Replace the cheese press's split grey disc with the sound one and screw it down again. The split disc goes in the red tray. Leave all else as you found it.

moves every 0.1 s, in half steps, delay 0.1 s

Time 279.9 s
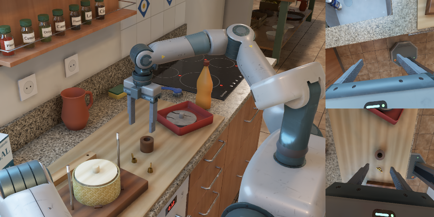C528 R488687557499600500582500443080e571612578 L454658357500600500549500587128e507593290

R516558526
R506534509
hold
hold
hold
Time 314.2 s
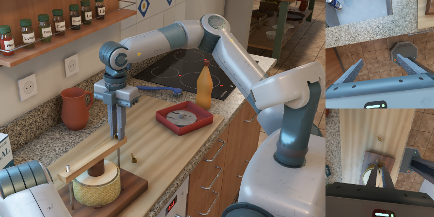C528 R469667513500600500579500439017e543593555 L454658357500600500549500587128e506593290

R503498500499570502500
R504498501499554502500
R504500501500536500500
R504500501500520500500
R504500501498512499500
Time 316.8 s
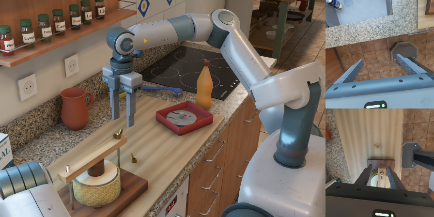C528 R474663527500600499584500446057e552596562 L454658357500600500549500587128e506593290

R530612575502398501500e527588561
R526620563502400501500e522588552
R522622552502400501500e516590546
R517622539500404500500e509582536
R513616526500412500500
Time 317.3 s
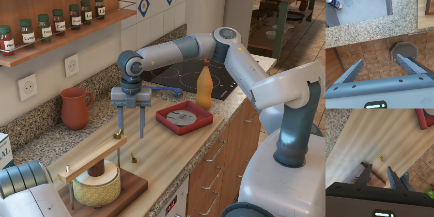C528 R478689540500600500599500517057e557614574 L454658357500600500549500587128e507593290

R508592516500438500500
R505564506502464501500
R502532501
R503512500
R503502500
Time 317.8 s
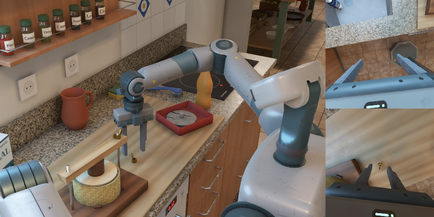C528 R479702542500600500589500545057e557622576 L454658357500600500549500587128e506593290

R503500500500500500500
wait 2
R502504501
R503512502
R505524503
R505536503
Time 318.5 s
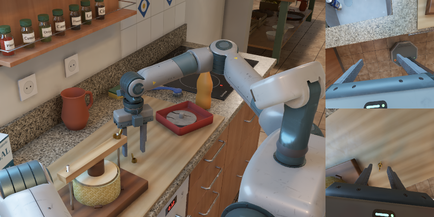C528 R479704542500600500589500545057e556623577 L454658357500600500549500587128e506593290

R503540502
R503536500
R503524500
R503512500500500500460
R503504500500500500460
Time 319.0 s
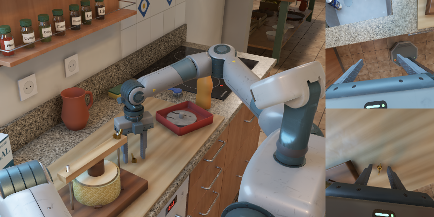C528 R479711543500600500589500545055e556627577 L454658357500600500549500587128e506593290

R503500500500500500460
hold
hold
R503488500
R503472500500502500500
R501440498500508500500e500468493
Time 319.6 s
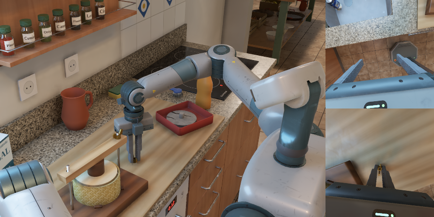C528 R480710542500600500590500544016e556626577 L454658357500600500549500587128e506593290

R500406497500518500500e505446489
R495378489500526500500
R491364481500532500500
R486362471500532500500
R482364463500534500500e478428462
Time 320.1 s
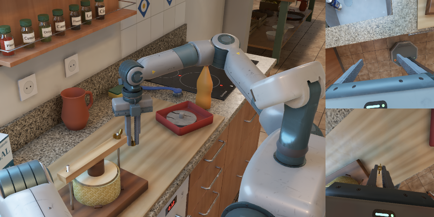C528 R478686540500600500596500528016e556614574 L454658357500600500549500587128e506593290

R476368451500532500500e469426454
R471374440500532500500e461424445
R465382428500532500500e452428436
R459390419500534500500e445432429
R453402410500534500500e439438420
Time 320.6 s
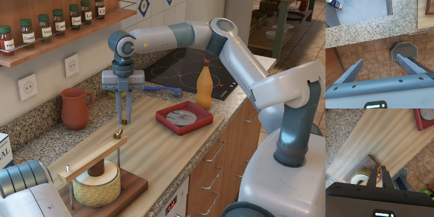C528 R471660527500600500600500503016e548598562 L454658357500600500549500587128e506593290

R449412402500532500500e436444415
R445426394500532500500e431452407
R441438389499532502500e429458403
R439454385499534502500e428468397
R437466381499534502500e426476393
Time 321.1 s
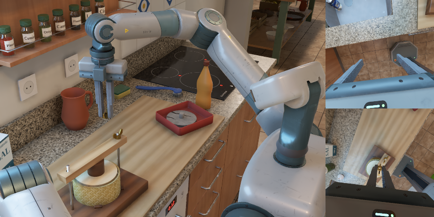C528 R458645504501600500598499479016e534587542 L454658357500600500549500587128e506593290

R437482379499532502500e424486389
R435498378499532502500
R438520380500532503500
R441544387502532501500
R453566408500532500500
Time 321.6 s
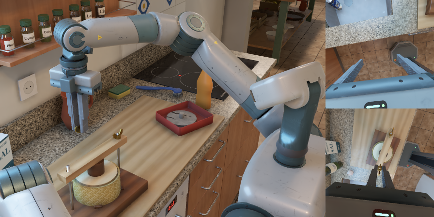C528 R444646478501600500590500456016e519586519 L454658357500600500549500587128e506593290

R468582435499528502500
R483578466499520502500
R495564487
R501540496499504502500
R503520500
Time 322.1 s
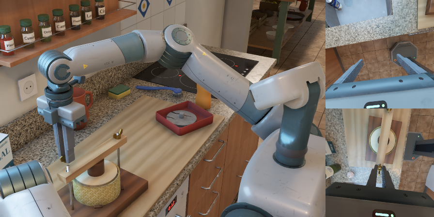C528 R439661470501600500583499444016e512593514 L454658357500600500549500587128e507593290

hold
hold
hold
hold
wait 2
R506498502
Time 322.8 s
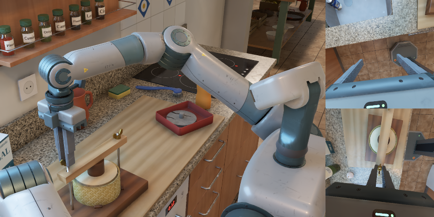C528 R439662470500600500583500444016e512593514 L454658357500600500549500587128e507593290

R508498503
hold
hold
R503496502
hold
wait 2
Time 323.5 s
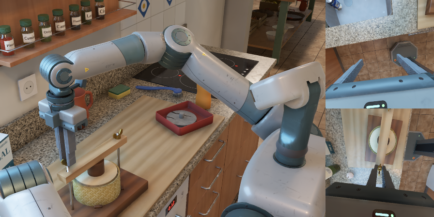C528 R440661470500600500583500444016e512593515 L454658357500600500549500587128e507593290

R503502500
R502506501
R503508502
R503508502e497500493
R503506502e497500493
R503506500
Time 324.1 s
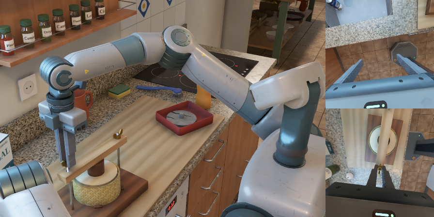C528 R439663470500600500583499444016e512593515 L454658357500600500549500587128e507593290

R503508500
R504510501
R503510502
R503508502
hold
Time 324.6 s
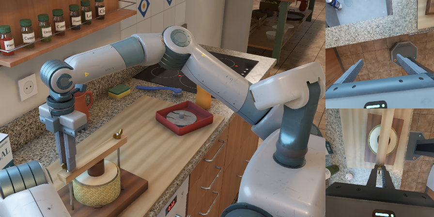C528 R439665470500600500583500444016e512594515 L454658357500600500549500587128e507593290

R504502501500502500532
hold
hold
hold
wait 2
R527496510502496501500
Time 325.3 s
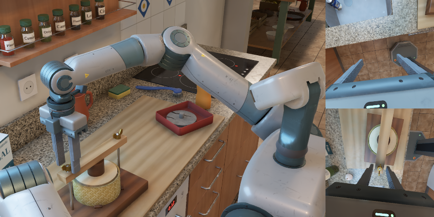C528 R440666470500600500582500443048e512594515 L454658357500600500549500587128e507593290

R552494517502492501500
R567494513500488500500
R566494498500488500500
R547498472500488500500
R528498451500488500500
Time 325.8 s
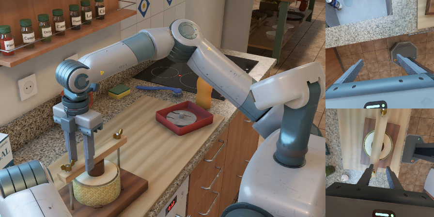C528 R450665471500600501586501449049e518590522 L454658357500600500549500587128e507593290

R501498437498488499500
R480498439498486499500
R460498457498486499500
R450500481500486500500
R452500515500488500500
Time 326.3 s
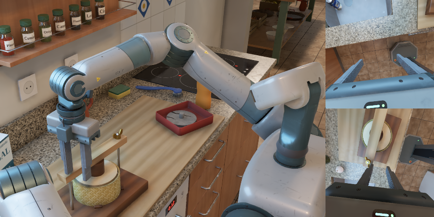C528 R445665460501600500591500458048e512593513 L454658357500600500549500587128e507593290

R465500542499488502500
R487498562499488502500e505510528
R509500570500488503500
R532498565502488501500
R550498550502488501500
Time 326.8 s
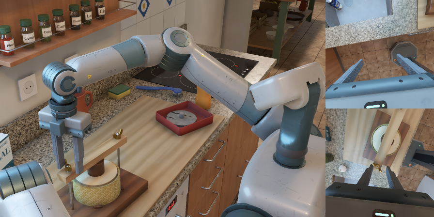C528 R442666471500600500594500466048e513594519 L454658357500600500549500587128e507593290

R558498519500488500500
R554498490500488500500
R541498460500490500500
R522498442501488498500
R496498436501488498500
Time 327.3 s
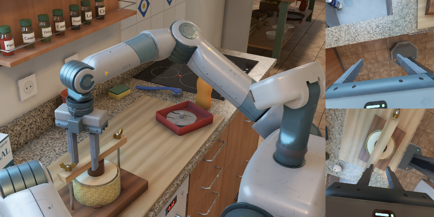C528 R451666469499600500597501474049e517592523 L454658357500600500549500587128e507593290

R475498443498488499500
R458500465498488499500
R450500494499488502500
R456500530499488502500e481520489
R467500553499488502500
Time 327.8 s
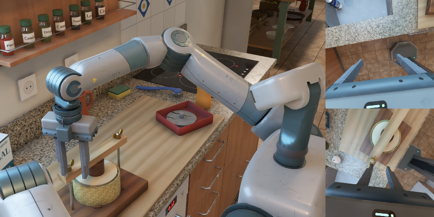C528 R444666463500600500599500483048e511596515 L454658357500600500549500587128e506593290

R490498569500488500500
R513498571500488500500
R536498560502488501500
R551498539502488501500
R555498505502488501500
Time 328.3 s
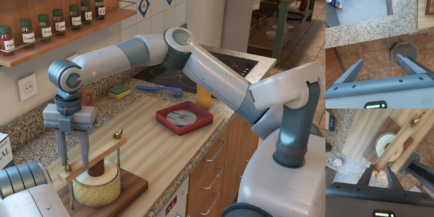C528 R445666475500600500600500492049e515596525 L454658357500600500549500587128e507593290

R552498476500488500500
R536498450500488500500
R515498437500488500500
R490498439500488500500
R469498451498486499500e466512444
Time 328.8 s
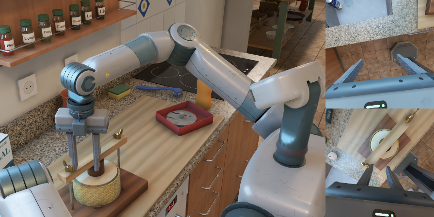C528 R451666467499600500600501501048e515594523 L454658357500600500549500587128e506593290

R455500480498488499500
R451500510500488500500
R458500539499488502500
R471498561499488502500
R494498570499488502500
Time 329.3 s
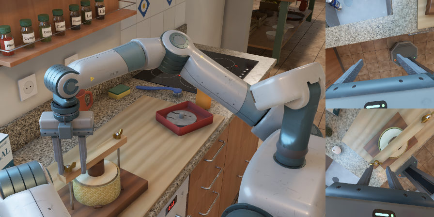C528 R442666468500600500599500510048e511598519 L454658357500600500549500587128e507593290

R516498570502488501500
R539498552502488501500
R553498526502488501500
R556498491500488500500
R550498464501488498500
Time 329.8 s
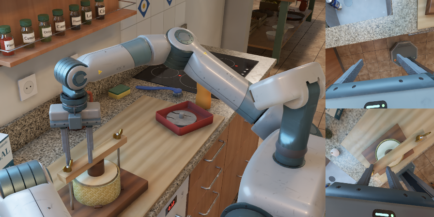C528 R448666477499600500598501519049e516598529 L454658357500600500549500587128e507593290

R531498443501488498500
R509498435500488500500e479494458
R485498442498488499500
R466498461498488499500
R453500494500488500500
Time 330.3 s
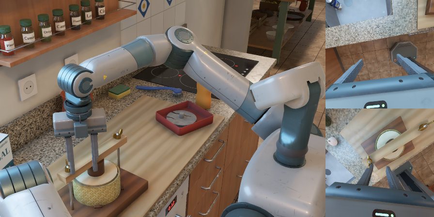C528 R449666466500600500596500527048e513597522 L454658357500600500549500587128e506593290

R449500520499486502500
R456500547499488502500
R474500565499488502500
R499500570500488500500
R515498558502488501500
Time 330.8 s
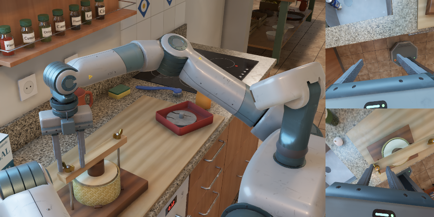C528 R441667474500600500593500536049e511601523 L454658357500600500549500587128e506593290

R507500505
R488502452
R481502440
R487502459500500500500
hold
